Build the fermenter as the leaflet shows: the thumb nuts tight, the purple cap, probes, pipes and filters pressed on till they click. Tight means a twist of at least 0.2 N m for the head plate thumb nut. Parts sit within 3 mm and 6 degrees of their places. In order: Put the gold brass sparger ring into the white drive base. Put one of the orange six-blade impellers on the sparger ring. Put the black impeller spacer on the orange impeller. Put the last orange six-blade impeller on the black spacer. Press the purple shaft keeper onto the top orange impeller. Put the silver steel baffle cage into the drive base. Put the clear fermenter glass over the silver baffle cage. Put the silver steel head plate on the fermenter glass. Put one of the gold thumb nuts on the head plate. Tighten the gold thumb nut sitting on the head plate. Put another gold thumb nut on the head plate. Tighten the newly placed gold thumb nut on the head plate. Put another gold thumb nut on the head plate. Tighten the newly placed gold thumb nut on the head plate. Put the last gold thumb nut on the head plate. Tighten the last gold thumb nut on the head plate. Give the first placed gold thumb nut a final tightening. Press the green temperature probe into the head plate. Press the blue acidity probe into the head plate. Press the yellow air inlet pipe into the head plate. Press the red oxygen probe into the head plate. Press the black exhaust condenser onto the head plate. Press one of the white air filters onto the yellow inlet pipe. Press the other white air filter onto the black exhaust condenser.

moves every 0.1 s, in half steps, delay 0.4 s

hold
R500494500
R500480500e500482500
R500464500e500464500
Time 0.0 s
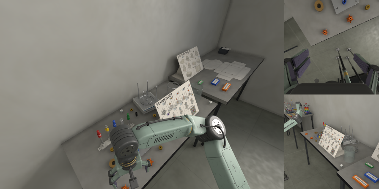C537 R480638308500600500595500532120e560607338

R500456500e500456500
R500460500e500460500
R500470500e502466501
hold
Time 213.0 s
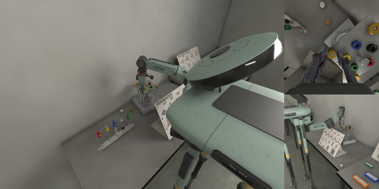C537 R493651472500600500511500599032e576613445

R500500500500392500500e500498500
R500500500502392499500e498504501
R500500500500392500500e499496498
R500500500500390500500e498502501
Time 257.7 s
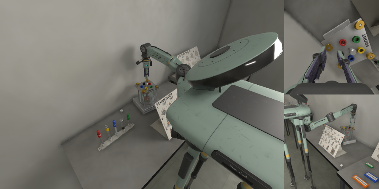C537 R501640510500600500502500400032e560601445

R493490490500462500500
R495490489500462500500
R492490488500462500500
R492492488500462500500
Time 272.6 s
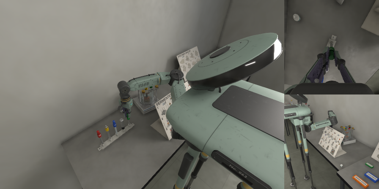C537 R463672425500600500589500455014e550613451

R500462500
R502422503
R513402516
R524402530e527460482
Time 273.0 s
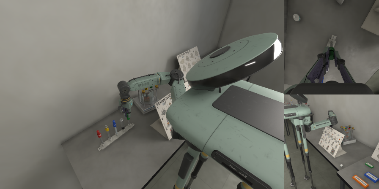C537 R463672425500600500589500455013e550613451

R533410543500502500500
R541412552
R546416558
R546420558501502497500
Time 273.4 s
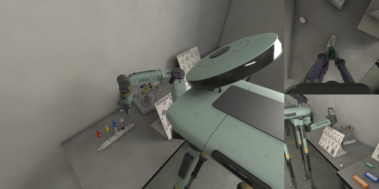C537 R464659426500600500590500455013e551609449

R548422562
R548424562502502499500e528476481
R550430565
R552434569502502499500
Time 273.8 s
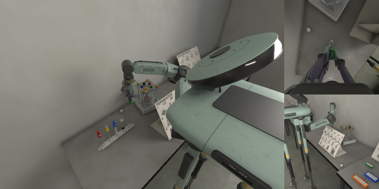C537 R473640437499600500589501455013e560603446

R554442575500504500500e519482485
R557452580e521472477
R558468584502502499500e521472477
R559484590e518482483
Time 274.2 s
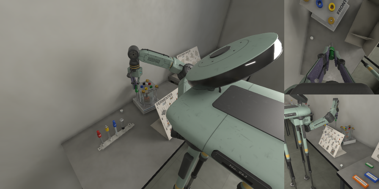C537 R483624450500600500588500453013e566599442

R559500590502502499500e516496492
R558512589503502501500e514508500
R550520572503502501500
R537522552
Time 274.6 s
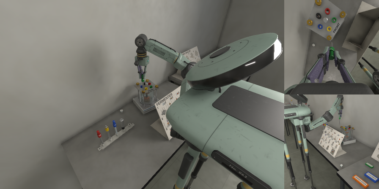C537 R495613467500600499588500452013e570594439

R520516527501500497500
R506506508
hold
hold
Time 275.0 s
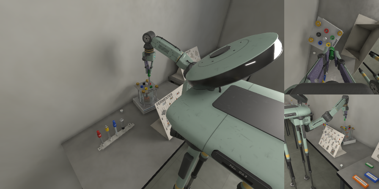C537 R507615485499600500587501451013e573595438

R500506500
R500514500
R500524500
R500526500
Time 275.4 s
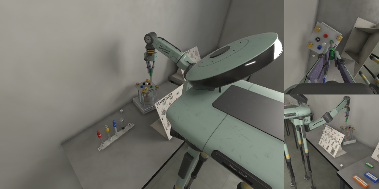C537 R510616488500600500587500451013e573597439

R499518498
hold
hold
hold
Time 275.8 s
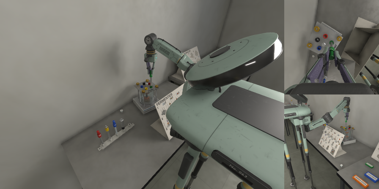C537 R510619488500600500587500450013e574598439

R500530500e513510498
R500562500e524526503
R501580502e529540507
R500580500e526538507
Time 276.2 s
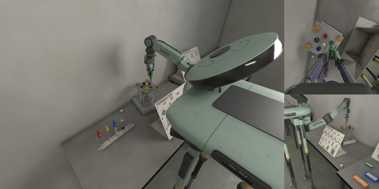C537 R510622488500600500587500451013e575600440

R500566500e521530503
R500544500
R500536500
R498536501
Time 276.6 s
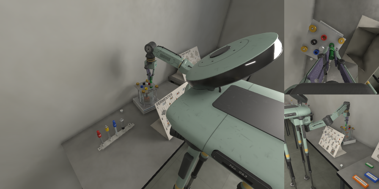C537 R510635488501600500587500451013e579604441

R498536501
R498538501
hold
hold
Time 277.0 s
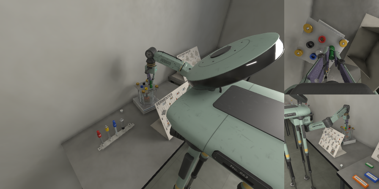C537 R510642488500600501587501450013e582609441

R498516501
R498498501
R497494499
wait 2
R497494499500500500515
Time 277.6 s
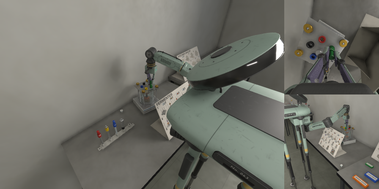C537 R510642488500600501587500450013e582609441

hold
hold
hold
hold
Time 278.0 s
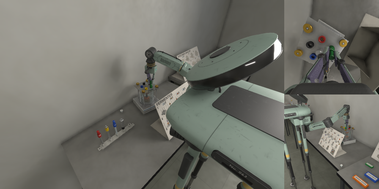C537 R510642488500600500587500450013e582609441

hold
R500484500
R500456500e488472493
R488438486500498500500
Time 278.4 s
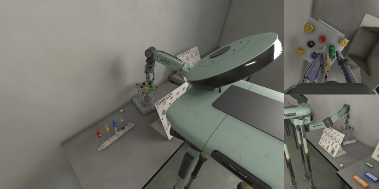C537 R510641488500600500587500450028e581609441

R469438460500496500500
R448456436500494500505
R437480422500492500500e479480497
R431502416500492500500e478486500
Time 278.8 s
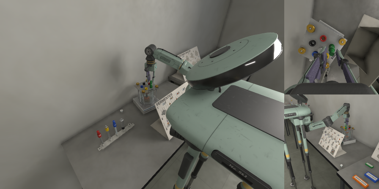C537 R510635488500600500587500450028e580606441

R429516415498492501500e474492505
R430524412498492501500e472496509
R432528415498492501500e468496509
R433532417498492501500e462498511
